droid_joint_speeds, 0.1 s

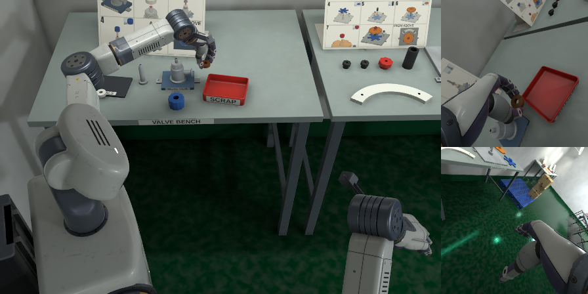R joints 86 42 -55 98 -118 98 -135, 607 -213 237, 0 0 -100, 100 0 0, 96, tips 15 -12 123, 21 106 124, 4 106 125, -13 107 122, -28 104 102. L joints 73 85 -63 79 69 -67 29, 521 666 122, 0 1 -100, -83 -56 0, 27, tips 15 -26 124, 23 -68 125, 6 -67 125, -10 -41 56, -22 -41 51. Torso joints 617. Base. Camera 117 -511 1046, 25 63 -74, 93 -36 0

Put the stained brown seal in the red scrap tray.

[0.00, 0.00, 0.00, 0.01, 0.00, 0.00, 0.01, 0.00, 0.000, 0.000, 0.000, 0.000, 0.000, 0.000, 0.000, 0.000, 0.000, 0.000, 0.000, 0.000, 0.000, 0.000, 0.000, 0.07, -0.22, -0.24, -0.15, 0.36, 0.33, -0.62, 0.88, 0.000, 0.000, 0.000, 0.004, 0.014, -0.007, 0.000, 0.000, 0.000, 0.000, 0.000, 0.000, 0.000, 0.000, 0.000, 0.003, 0.000, 0.000, 0.00]
